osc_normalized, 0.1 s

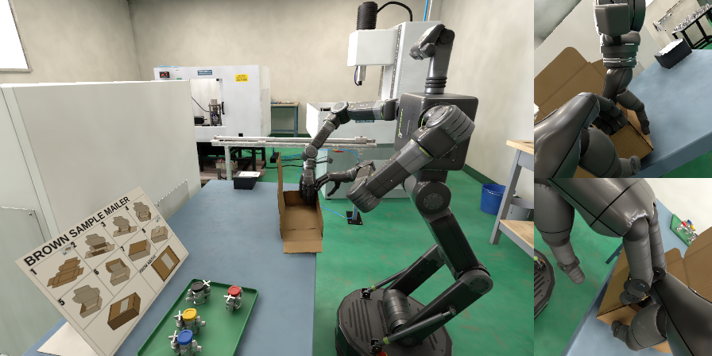R 419 -115 847, -1 0 -100, -1 100 0, 17, tips 15 35 123, 20 66 125, 4 68 125, -12 68 121, -28 67 109. L 360 -114 892, 50 1 -87, -87 -1 -50, 47, tips 15 -16 124, 21 -78 125, 4 -77 125, -13 -79 122, -27 -80 109. Base. Camera 385 1133 1409, 18 -92 -34, -98 -19 -2

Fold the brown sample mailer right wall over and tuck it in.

[0.000, 0.000, 0.006, 0.000, 0.000, 0.000, 0.96, 0.000, 0.000, 0.000, 0.000, 0.000, 0.000, 0.000, 0.000, 0.000, 0.000, 0.000, 0.000, 0.000, 0.000, 0.000, 0.000, 0.000, 0.000, 0.000, 0.000, 0.000, 0.02, 0.000, 0.000, 0.000, 0.000, 0.000, 0.000, 0.000, 0.000, 0.000, 0.000, 0.000, 0.000, 0.000, 0.000, 0.000, 0.000, 0.000, 0.000]
